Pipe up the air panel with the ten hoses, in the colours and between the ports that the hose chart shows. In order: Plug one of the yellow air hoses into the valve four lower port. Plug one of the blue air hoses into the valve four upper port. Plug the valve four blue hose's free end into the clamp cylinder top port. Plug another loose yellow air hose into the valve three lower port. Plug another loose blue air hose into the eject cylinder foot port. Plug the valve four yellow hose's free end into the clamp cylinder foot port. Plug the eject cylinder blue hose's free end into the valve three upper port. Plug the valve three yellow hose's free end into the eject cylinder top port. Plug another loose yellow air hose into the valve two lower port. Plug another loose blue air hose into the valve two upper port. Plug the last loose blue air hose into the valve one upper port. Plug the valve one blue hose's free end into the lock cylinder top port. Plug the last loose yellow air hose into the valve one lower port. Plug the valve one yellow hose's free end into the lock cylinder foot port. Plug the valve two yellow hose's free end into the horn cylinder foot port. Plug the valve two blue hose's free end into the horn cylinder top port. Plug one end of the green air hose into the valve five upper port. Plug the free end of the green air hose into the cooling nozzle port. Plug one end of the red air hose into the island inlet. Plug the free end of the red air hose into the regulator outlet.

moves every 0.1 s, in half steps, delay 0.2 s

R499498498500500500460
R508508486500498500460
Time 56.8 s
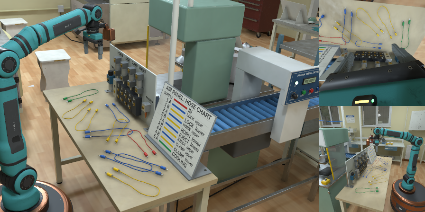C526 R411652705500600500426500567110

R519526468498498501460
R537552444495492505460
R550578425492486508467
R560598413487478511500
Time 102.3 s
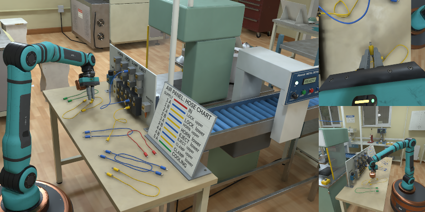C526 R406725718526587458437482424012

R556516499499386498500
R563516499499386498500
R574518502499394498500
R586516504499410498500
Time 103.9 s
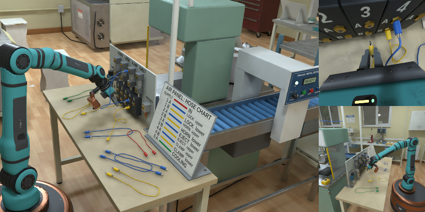C526 R442732721551585509549480415012

hold
hold
hold
R506498502
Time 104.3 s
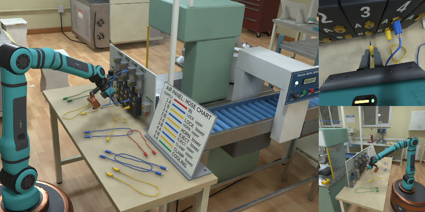C526 R442732721551585509549480415012

R513496504
R521498508
R520496510
R518498509501500498500
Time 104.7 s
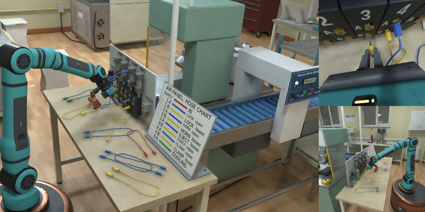C526 R444732721551585509549480415012

R516498509
R516500509501498496500
R518500509
R521500508503498497500
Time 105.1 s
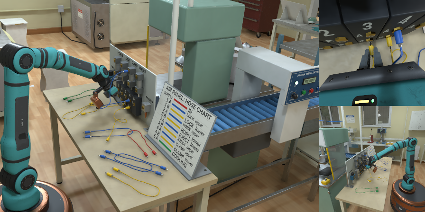C526 R447732723552585510549479415012

R524502511504498495500
R526504511
R530504513504498493500
R528504512
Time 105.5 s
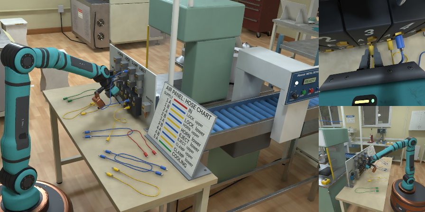C526 R449732724553584510549479416012

R520504510
R509500505502500499500
R501496498499502502500
R497496497
